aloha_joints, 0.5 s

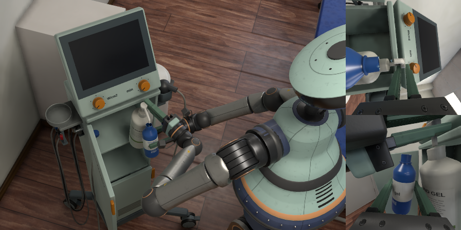R joints 51 -18 -105 31 28 39 -133, 420 301 939, 9 100 -2, 97 -9 -21, 53. L joints 19 50 -63 116 -63 -78 14, 493 269 1058, 95 26 17, -17 -1 99, 11. Torso joints 447. Camera -436 805 2414, 49 -35 -80, -51 -86 5
[0.337, 0.866, -1.100, 2.032, -1.103, -1.354, 0.248, 0.14, 0.896, -0.313, -1.841, 0.539, 0.482, 0.675, -2.314, 0.67, 0.447]

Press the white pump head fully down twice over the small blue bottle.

[0.333, 0.849, -1.104, 1.991, -1.121, -1.346, 0.270, 0.00, 0.894, -0.322, -1.845, 0.518, 0.480, 0.686, -2.306, 0.60, 0.448]
